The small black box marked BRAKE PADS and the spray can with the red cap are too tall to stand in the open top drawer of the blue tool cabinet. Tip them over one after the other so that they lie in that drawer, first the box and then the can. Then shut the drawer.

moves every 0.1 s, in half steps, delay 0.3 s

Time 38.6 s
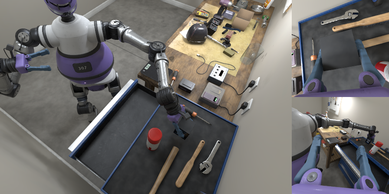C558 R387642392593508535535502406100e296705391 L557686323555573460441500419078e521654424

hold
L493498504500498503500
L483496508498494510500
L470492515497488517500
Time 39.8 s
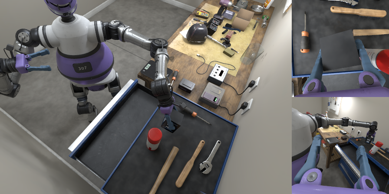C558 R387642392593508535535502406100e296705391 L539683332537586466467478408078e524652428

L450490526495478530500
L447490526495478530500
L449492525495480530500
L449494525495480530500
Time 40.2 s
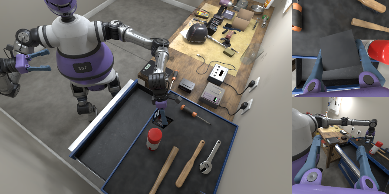C558 R387642392593508535535502406100e296705391 L528681337523592467488469406078e526653431

L449498525495480530500
L453510523495478530500
L454524522495478530500e517516529
L456540521495480530500
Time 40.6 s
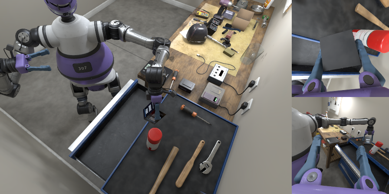C558 R387642392593508535535502406100e296705391 L516680343507594466511465407078e528655435

L457554519495480530500
L460558519495480530500
L460556519495480530500
L459556521495480530500
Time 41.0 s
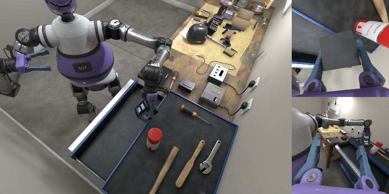C558 R387642392593508535535502406100e296705392 L506689347492592462534467412078e532660442

L457558519495480530500
L459558518494480528500
L460556519494480528500
L460556519495480530500
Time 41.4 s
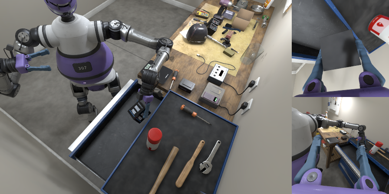C558 R387642392593508535535502406100e296705392 L497702351478587456555474421078e535668450

L462556518495480530500e507516533
L467560515494478528500e505514531
L477562511494480528500e504518530
L486562505495482527500
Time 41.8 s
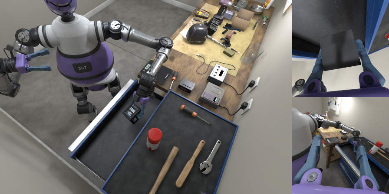C558 R387642392593508535535502406100e296705391 L488715355468579448571485432078e536672458

L496558501497484523500
L499546501497490514500
L499532501498494507500
L500520500
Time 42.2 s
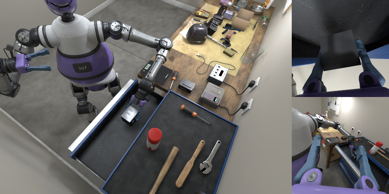C558 R387642392593508535535502406100e296705391 L485729357461570440583498444078e537677462

L500512500
L500504500
hold
hold
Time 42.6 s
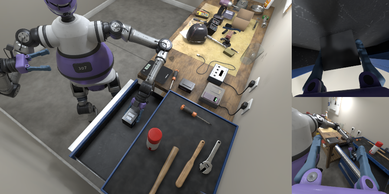C558 R387642392593508535535502406100e296705391 L485734357461568439584500446078e536679463

L500502500499500501522
hold
hold
hold
hold
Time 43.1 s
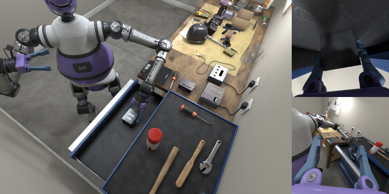C558 R387642392593508535535502406100e296705391 L485735357460568438584500446090e536679463

hold
L501494501501502499500
L503482506500504497500
L507462513500506494500
L511444517500508489500
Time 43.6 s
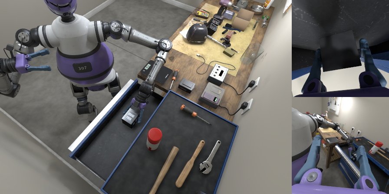C558 R387642392593508535535502406100e296705391 L485734357460568439584500445100e536679463

L510434516499512484500
L507434510500516480500
L501438501502518479500
L497446494502520476500
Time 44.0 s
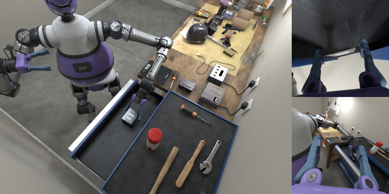C558 R387642392593508535535502406100e296705391 L487723360462571441580493440100e538674466

L495452489499522473500
L493452487499524473500
L492452489500524472500e492482457
L490452487500524472500e492476457
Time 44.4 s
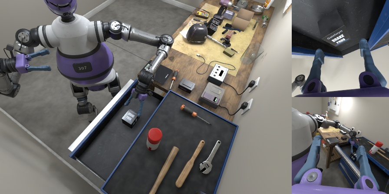C558 R387642392593508535535502406100e296705391 L486710359467578447567479429100e537671461

L492452486500522472500e488482453
L493454487500522472500e487482455
L493454487500522472500
L493452487500522472500
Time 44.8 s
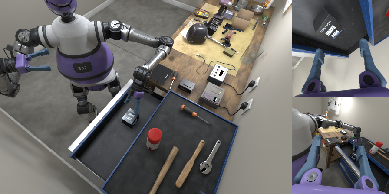C558 R387642392593508535535502406100e296705391 L484700356476584452547467418100e536667452

L493452487500524475500
L493452487500524475500
L493452487500522472500
L493452487499522470500
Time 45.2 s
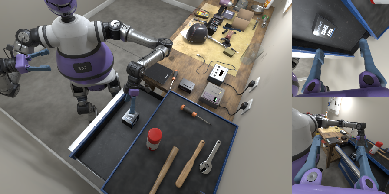C558 R387642392593508535535502406100e296705391 L483689354486589456523460411100e532662442

L497454486499522473500
L503460483499522473500
L509468478500524472500
L517476475500524472500
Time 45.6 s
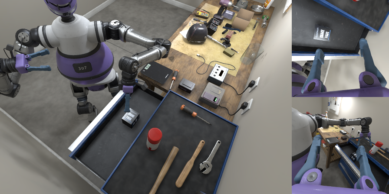C558 R387642392593508535535502406100e296705391 L482678351497591458498458409100e528656434

L524480471500522472500
L527484471499522473500
L526486469499522473500
L527484468500522472500
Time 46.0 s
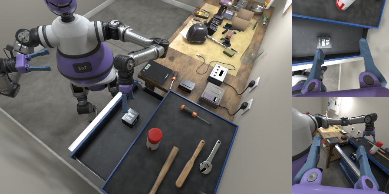C558 R387642392593508535535502406100e296705391 L485672345509590458473461412100e524651429

L529484469500524472500
L527484471499524473500
L527484471498522472500
L526484469498522472500
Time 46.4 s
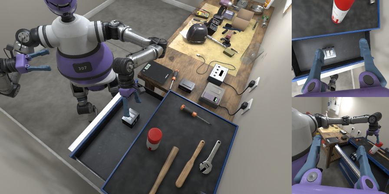C558 R387642392593508535535502406100e296705391 L492669338520587455450470419100e521648426

L527484468499524473500
L527484468500524472500e493484496
L526484469499522473500
L523484472499520476500
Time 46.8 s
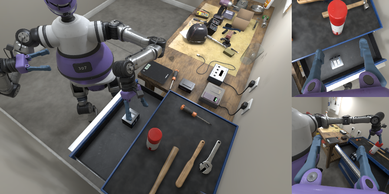C558 R387642392593508535535502406100e296705391 L498665331530582450431482430100e519646424

L520488478499518479500
L514492483499512484500
L509496492500506492500
L503498497
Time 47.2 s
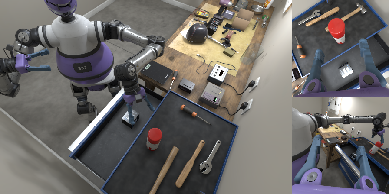C558 R387642392593508535535502406100e296705391 L503662325536575445418497442100e518644423

hold
hold
L503510494
L509522486
L516536476
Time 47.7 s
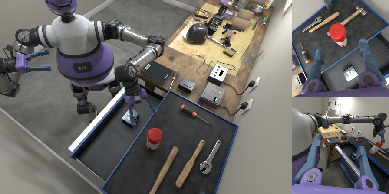C558 R387642392593508535535502406100e296705391 L504661324537574444417500444100e518643423

L522548471
L526560466
L529562461
L526562461
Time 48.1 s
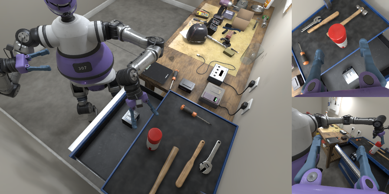C558 R387642392593508535535502406100e296705391 L507667320537574444417500444100e517647421

L525558465
L522548471
L517538478
L510524485
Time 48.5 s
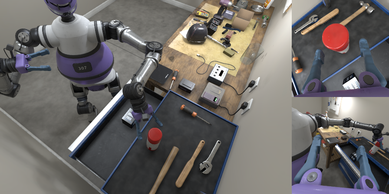C558 R387642392593508535535502406100e296705391 L512679313537574444417500444100e515652419

L504512490
L503506497
hold
hold
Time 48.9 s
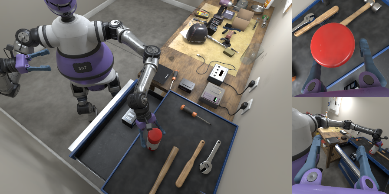C558 R387642392593508535535502406100e296705391 L516688307537574444417500444100e512656416

L500500500500500500460
hold
hold
hold
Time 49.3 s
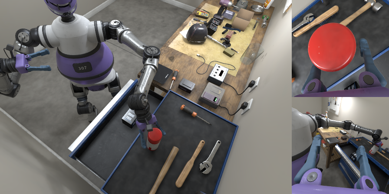C558 R387642392593508535535502406100e296705391 L517689307537574444417500444100e512656416

hold
hold
L500498500
L497490500500500500493
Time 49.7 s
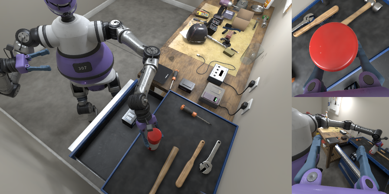C558 R387642392593508535535502406100e296705391 L517689307537574444417500444066e512656416

L496476501
L491456506e500474503
L487446510
L487452510500500500504
L490466507
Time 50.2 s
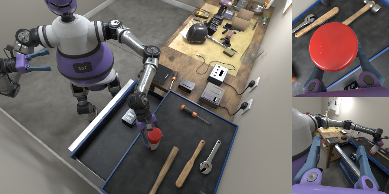C558 R387642392593508535535502406100e296705391 L516685307537574444417500444066e512653416

L494482503
hold
hold
hold
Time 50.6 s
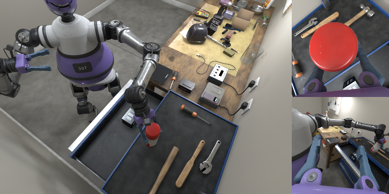C558 R387642392593508535535502406100e296705391 L514677309537574444417500444066e512650416

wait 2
L494498500499496504500
L487496498498492510500
L479494495500488517500
L470492492501482521500
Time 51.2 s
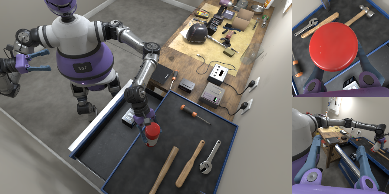C558 R387642392593508535535502406100e296705391 L513677309537574444418499443066e512650416

L466492491500478525500
L463490491498476527500
L465490492500476528500
L465490492500476528500
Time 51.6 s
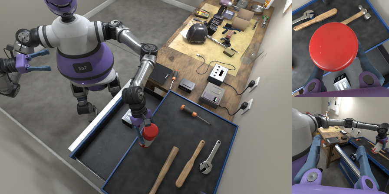C558 R387642392593508535535502406100e296705391 L507676307532580449427486433066e506649412

L463492491500476528500
L463492491501476527500
L463492491500478528500
L465494492500478528500
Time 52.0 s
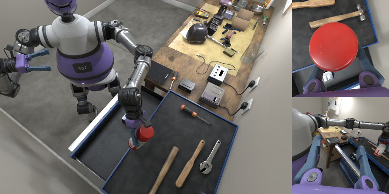C558 R387642392593508535535502406100e296705391 L499674305522586454446472421066e499648407

L465506495500476528500
L462516498500476528500
L462530501500476528500
L460538502500478528500
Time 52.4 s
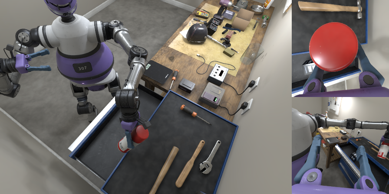C558 R387642392593508535535502406100e296705391 L491674303511590457468462413066e492647403

L462544504500478528500e514530503
L463544505501476530500e517528509
L463544505501476530500
L460544505500478528500
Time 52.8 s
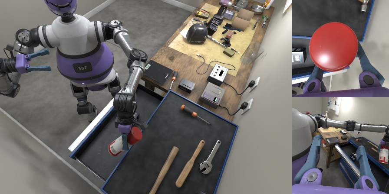C558 R387642392593508535535502406100e296705391 L482683303499591458493458410066e494653403

L459542504498476530500
L462542504500476528500
L462544504501478530500
L462544504501478530500
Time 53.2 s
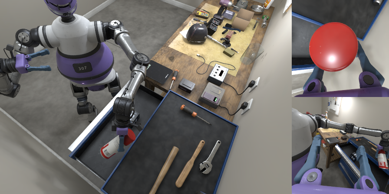C558 R387642392593508535535502406100e296705391 L474693304487589456520459411066e497661405

L462542504500476528500
L462542504500476528500
L462542504498478530500
L462544504498478530500
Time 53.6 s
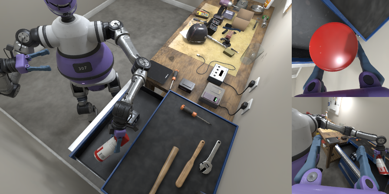C558 R387642392593508535535502406100e296705391 L465703305476585453544466417066e499671407

L462542504500476528500
L465544504500476528500e503536511
L470548504500478528500
L480552503500478528500
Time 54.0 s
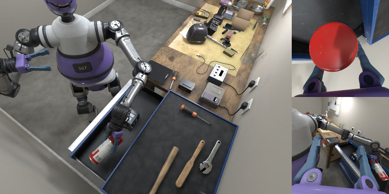C558 R387642392593508535535502406100e296705391 L457714305468579447565478427066e500681410

L489554500500478528500
L494554500498482524500
L497546500498488516500
L500534500500494508500
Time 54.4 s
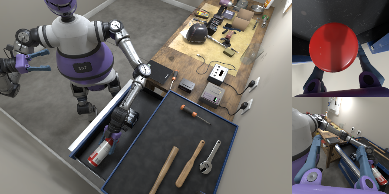C558 R387642392593508535535502406100e296705391 L452725306461571441580494440067e500690414

L501522501
L501516501
L500508500
hold
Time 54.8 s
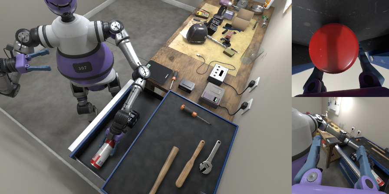C558 R387642392593508535535502406100e296705391 L451733306459567438584500445066e499696416

hold
L500502500501498499534
hold
hold
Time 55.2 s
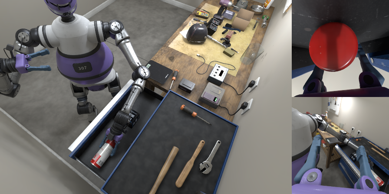C558 R387642392593508535535502406100e296705391 L451734306459567438584500445066e498696416

L500500500
hold
hold
L500498500
